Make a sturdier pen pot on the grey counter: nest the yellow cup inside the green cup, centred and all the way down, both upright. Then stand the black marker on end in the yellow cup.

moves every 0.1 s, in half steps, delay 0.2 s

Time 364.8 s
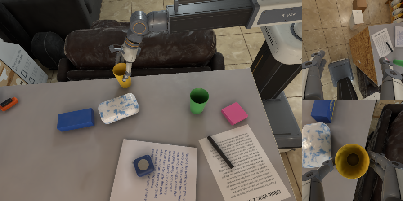C560 R453668390456588485468501595073t500453646i512544647m488544647e506614402 L683613289468592477406472522126t500575645i512426647m488426647e709568325

Rt500504500i500495500m500495500
Rt500499500i500495500m500495500
Rt500501500i500499500m500499500
Rt500506499i500497499m500497499
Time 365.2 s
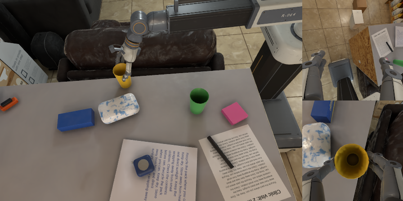C560 R453668390456588485468501595066t500456646i512539647m488539647e506614402 L683613289468592477406472522126t500575645i512426647m488426647e709568325

Rt500511499i500495499m500495499
Rt500512499i500493499m500493499
R504492500t500511499i500491499m500491499
R510468498t500511499
R516438494
R525408489500492500500
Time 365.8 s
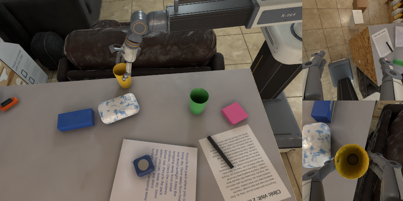C560 R454668390456588485468501595064t500457645i512538647m488538647e506614402 L683613289468592477406472522126t500575645i512426647m488426647e709568325

R532392488500484500500
R540388485500476500500
R550394481500472500500
R568414472500470500500
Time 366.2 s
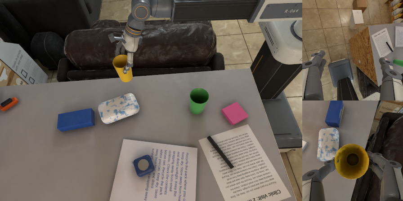C560 R458650388457588482461500592064t500457645i512538647m488538647e509600402 L683613289468592477406472522126t500575645i512426647m488426647e709568325

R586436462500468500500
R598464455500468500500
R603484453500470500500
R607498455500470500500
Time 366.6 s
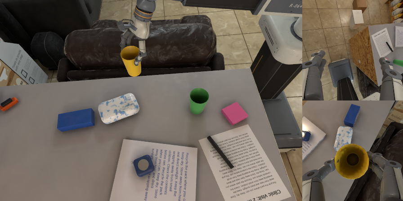C560 R475634380462588472441500581064t500457645i512538647m488538647e523585400 L683613289468592477406472522126t500575645i512426647m488426647e709568325

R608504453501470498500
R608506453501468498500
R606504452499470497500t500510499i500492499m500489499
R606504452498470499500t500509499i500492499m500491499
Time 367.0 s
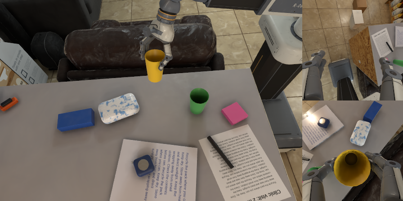C560 R493635372468588467427499569054t500462645i512533646m488535646e536586397 L683613289468592477406472522126t500575645i512426647m488426647e709568325

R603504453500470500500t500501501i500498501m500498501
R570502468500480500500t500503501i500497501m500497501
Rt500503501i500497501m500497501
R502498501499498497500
